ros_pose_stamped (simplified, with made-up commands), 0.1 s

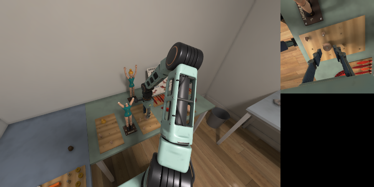R 478 -176 82, 0 -2 -100, 100 0 0, 49. Base. Camera -3 100 766, 70 -32 -64, -41 -91 0
pose: {position: {x: 0.4780, y: -0.1755, z: 0.0820}, orientation: {x: 0.709, y: 0.705, z: -0.004, w: 0.007}}
gripper: {position: 0.0491}
base: {forward: 0.0000, left: 0.0000, turn_left: 0.000}

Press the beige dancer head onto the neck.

pose: {position: {x: 0.4780, y: -0.1755, z: 0.0620}, orientation: {x: 0.709, y: 0.705, z: -0.004, w: 0.007}}
